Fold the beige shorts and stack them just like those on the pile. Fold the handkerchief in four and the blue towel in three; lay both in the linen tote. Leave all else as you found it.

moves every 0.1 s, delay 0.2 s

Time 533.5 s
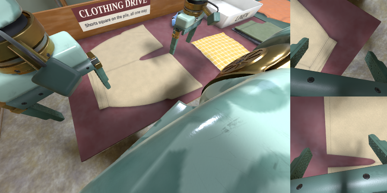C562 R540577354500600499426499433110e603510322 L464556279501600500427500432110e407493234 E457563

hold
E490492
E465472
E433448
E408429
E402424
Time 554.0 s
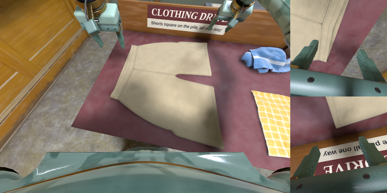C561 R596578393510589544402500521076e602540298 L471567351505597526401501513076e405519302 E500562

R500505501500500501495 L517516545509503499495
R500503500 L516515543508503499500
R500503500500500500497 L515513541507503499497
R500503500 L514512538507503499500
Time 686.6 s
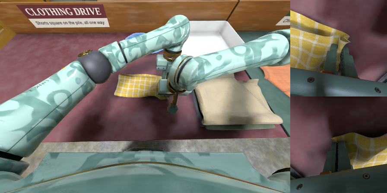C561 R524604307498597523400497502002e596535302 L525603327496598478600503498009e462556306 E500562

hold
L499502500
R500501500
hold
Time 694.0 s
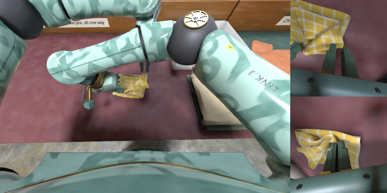C561 R472600311537591521407537502002e522534301 L504585329498597477600501498012e439525311 E500562

hold
L500500500
hold
R500500500500500501500 L501499499499499500510
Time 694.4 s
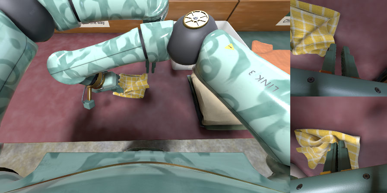C561 R472600311537591521407537502002e522534301 L506586328500597478600500498012e440526311 E500562

R499500499 L501499496498496500500
R498501499500500502500 L502500493497493499500
R497501499500500503500 L503501490496490498500
R497502500500500504500 L504501488495488498500
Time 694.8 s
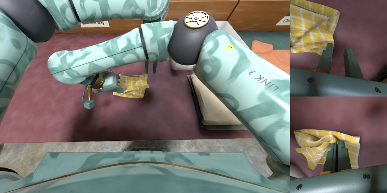C561 R471601311535591521407535502002e523534301 L507586327501597475600499503022e440526311 E500562

R497502500500500505500 L505501487495487499500
R497502500500500505500 L505501486494486499500
R497502499500499505500 L505502486494485498500
R497502499501499505500 L505502486494484498500
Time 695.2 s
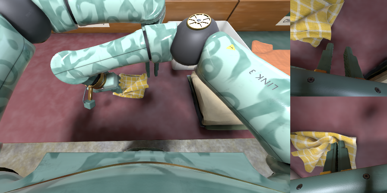C561 R470602311528594521404528502002e525535303 L509586321510594468597498525022e437527311 E500562

R497502500501500504500 L505501486494485498500e489499499
R497502500500500504500 L505501486494486498500
R497502500500500504500 L504500488495487498500
R498501499500500503500 L504501489495488498500
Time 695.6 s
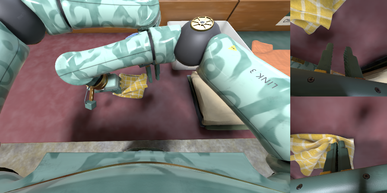C561 R469603311523595522403523502002e527537304 L511587316519591464590499543022e433527311 E500562

L504501491496490499500
L502502493497493499500
L501508496498496499500
L500515498
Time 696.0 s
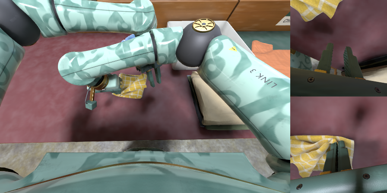C561 R468603311520595522402520502002e528538304 L512588312527588462582500557022e429528311 E500562

L500520499
L500522499
L500520499
L501515500
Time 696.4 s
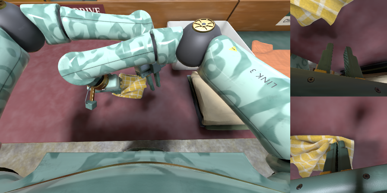C561 R468603311520595522402520502002e528538304 L512596312527588461582500557022e429534311 E500562

L501508500
L500502499
hold
hold
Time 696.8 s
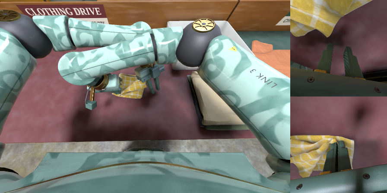C561 R468603311520595522402520502002e528538304 L512600312527588461582500557022e429537311 E500562

L494500501e495496499
L488500503
L484499504
L483500505
